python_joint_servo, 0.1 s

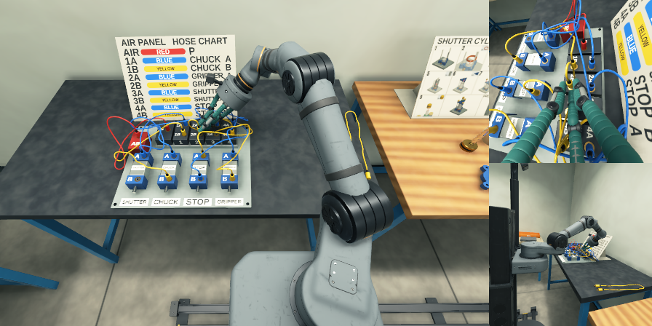R joints 20 -41 54 66 28 79 19, 587 313 86, -21 68 -70, 75 57 33, 16. Torso joints 717. Base. Head 0 55. Camera 12 169 690, 57 0 -82, 0 -100 0
arm.servo_j([0.355, -0.716, 0.949, 1.158, 0.495, 1.370, 0.332])
arm.gripper.move(0.016)
torso.move(0.717)
base.move(0.000, 0.000, 0.000)
head.move(-0.002, 0.960)

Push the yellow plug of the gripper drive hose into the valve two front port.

arm.servo_j([0.356, -0.719, 0.960, 1.162, 0.506, 1.357, 0.326])
arm.gripper.move(0.000)
